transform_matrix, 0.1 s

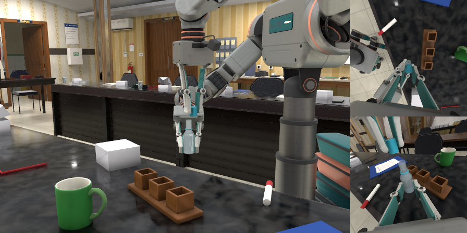R 519 315 116, 13 90 -41, 99 -14 0, 31. L 510 343 237, 0 0 -100, 96 29 0, 21. Camera 653 1242 374, -10 -98 -18, -99 10 -1
right matrix: 0.053 0.991 0.127 0.519 0.405 -0.137 0.904 0.315 0.913 0.003 -0.408 0.116; gripper: 0.031
left matrix: -0.291 0.957 0.000 0.510 0.957 0.291 0.003 0.343 0.003 0.001 -1.000 0.237; gripper: 0.021

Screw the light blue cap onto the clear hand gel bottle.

right matrix: 0.053 0.991 0.126 0.519 0.405 -0.137 0.904 0.315 0.913 0.003 -0.409 0.116; gripper: 0.021
left matrix: -0.348 0.938 0.000 0.521 0.938 0.348 0.004 0.322 0.004 0.001 -1.000 0.232; gripper: 0.000
